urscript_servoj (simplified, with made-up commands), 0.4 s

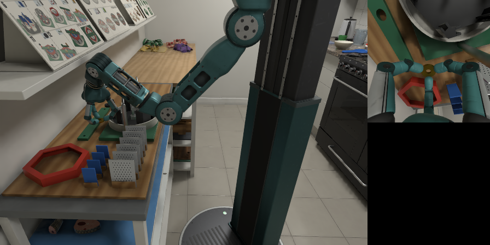R joints 28 33 97 -28 -97 -147, 492 -277 98, 1 -3 -100, -30 95 -3, 25, tips 0 -21 136, 18 10 136, -18 10 137. Torso joints 637. Base. Camera 525 600 527, -35 -81 -47, -92 40 0
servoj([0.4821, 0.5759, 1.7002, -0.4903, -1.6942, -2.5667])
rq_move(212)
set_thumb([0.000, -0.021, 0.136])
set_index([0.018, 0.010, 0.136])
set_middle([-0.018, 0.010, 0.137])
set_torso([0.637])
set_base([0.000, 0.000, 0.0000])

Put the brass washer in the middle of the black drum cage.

servoj([0.5792, 0.6136, 1.7570, -0.5340, -1.8058, -2.5599])
rq_move(237)
set_thumb([0.000, -0.019, 0.135])
set_index([0.014, 0.008, 0.134])
set_middle([-0.014, 0.008, 0.134])
set_base([0.000, 0.000, -0.0001])
